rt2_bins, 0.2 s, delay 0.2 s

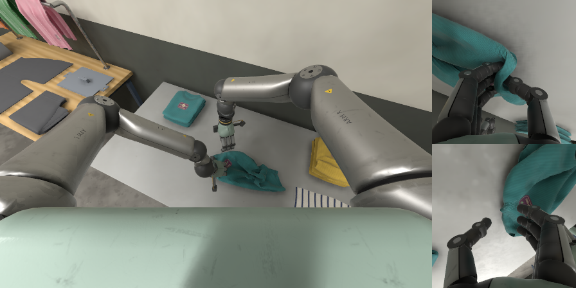R 523 -43 900, -21 -1 -98, -92 -33 20, 46, tips 0 -32 145, 23 31 146, 0 31 147, -23 31 146. L 401 -12 842, 30 -23 -93, 5 97 -22, 2, tips 0 5 140, 23 -8 145, 0 -14 146, -23 -5 143. Base. Head 0 60. Camera 123 1 1597, 49 0 -87, 0 -100 0

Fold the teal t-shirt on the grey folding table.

0 127 128 127 128 128 128 162 128 128 128 128 128 128 128 128 128 128 128 128 128 129 129 127 126 128 255 128 128 128 128 129 128 128 128 128 128 128 128 128 128 128 128 128
